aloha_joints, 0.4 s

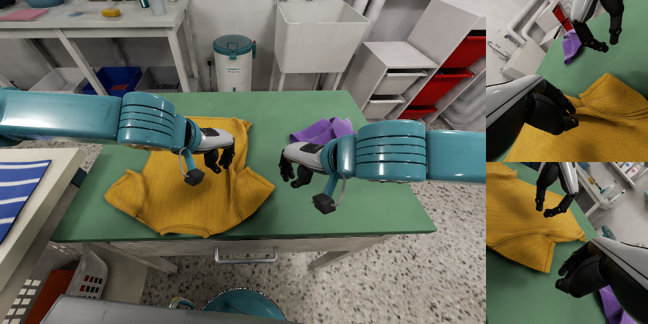R joints 91 45 -86 138 -129 74 -119, 415 -83 903, 0 0 -100, 82 58 0, 6, tips 15 36 124, 21 57 125, 4 57 125. L joints 97 45 -92 133 54 -68 60, 438 87 903, 0 1 -100, -82 57 1, 6, tips 15 -36 125, 21 -57 125, 4 -57 125. Torso joints 227. Base. Head 6 53. Camera 176 7 1272, 60 6 -80, 10 -100 0
[1.700, 0.793, -1.598, 2.327, 0.938, -1.188, 1.043, 0.06, 0.015, -0.036, 0.125, 0.021, -0.057, 0.125, 0.004, -0.057, 0.125, 1.596, 0.788, -1.499, 2.406, -2.247, 1.286, -2.084, 0.06, 0.015, 0.036, 0.124, 0.021, 0.057, 0.125, 0.004, 0.057, 0.125, 0.227, 0.000, 0.000, 0.000, 0.098, 0.920]

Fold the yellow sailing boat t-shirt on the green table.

[1.706, 0.753, -1.590, 2.153, 1.037, -1.077, 0.831, 0.27, 0.015, -0.026, 0.125, 0.021, -0.067, 0.125, 0.004, -0.067, 0.125, 1.594, 0.762, -1.503, 2.368, -2.238, 1.256, -2.128, 0.35, 0.015, 0.020, 0.124, 0.021, 0.073, 0.125, 0.004, 0.072, 0.125, 0.227, 0.000, 0.000, 0.000, 0.097, 0.919]
